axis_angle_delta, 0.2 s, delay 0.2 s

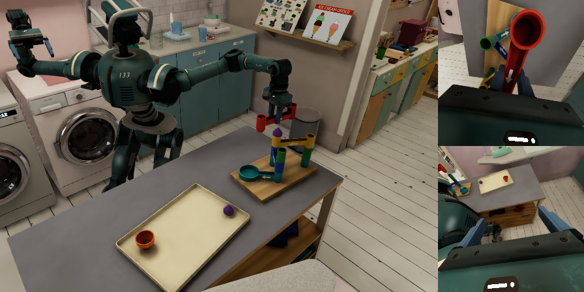R 266 -245 473, 41 73 -55, 89 -46 5, 110. L 25 690 279, 1 0 -100, -50 -87 -1, 26. Base. Camera 1092 899 889, -76 -32 -57, -39 92 1

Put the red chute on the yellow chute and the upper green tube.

right position: 0.0 0.0 0.0
left position: -1.6 0.1 0.3; rotation: -0.41 0.59 -0.70 0.5; gripper: 0.0
base: 0.0 0.0 0.0
